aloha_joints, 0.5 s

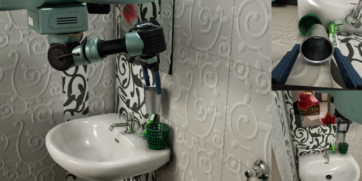R joints 50 103 -88 122 -89 82 -107, 443 70 1106, 21 0 -98, 0 100 0, 74. Torso joints 676. Camera -441 -1406 1633, 46 84 -30, 88 -48 1
[0.876, 1.789, -1.529, 2.128, -1.560, 1.423, -1.871, 0.93, 0.676]

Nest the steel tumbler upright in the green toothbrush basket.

[0.933, 1.740, -1.613, 2.134, -1.647, 1.369, -1.919, 0.72, 0.676]
